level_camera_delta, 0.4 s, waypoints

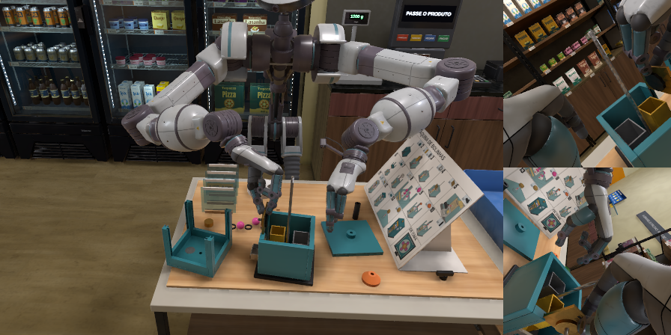R 42 575 785, 1 85 -53, 92 -21 -32, 0, tips 22 49 153, 26 69 155, 9 56 78. L 225 610 778, -11 95 -29, 35 31 88, 33, tips 21 -21 153, 21 -95 155, 8 -54 93. Base. Camera 764, 1 50 87, 100 -1 0

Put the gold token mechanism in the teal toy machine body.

R500518500500500500501t504515495i502485494m500500500 L500500500500500500499t500499500i500499500m500501500 B500500500
